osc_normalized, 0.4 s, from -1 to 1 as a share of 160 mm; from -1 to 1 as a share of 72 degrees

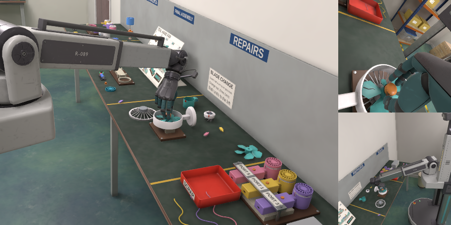R 661 91 86, 0 0 -100, -84 -54 0, 30, tips 15 25 122, 24 70 123, 6 70 123, -9 31 79, -18 32 70. Base. Camera -156 -884 712, 58 69 -44, 78 -62 7

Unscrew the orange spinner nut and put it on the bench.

[0.000, 0.000, 0.000, 0.000, 0.000, 0.000, 0.67, 0.001, 0.042, 0.000, 0.000, -0.065, -0.006, 0.006, -0.052, 0.000, 0.000, 0.000, 0.000, 0.000, 0.000, 0.000, 0.000, 0.000, 0.000]
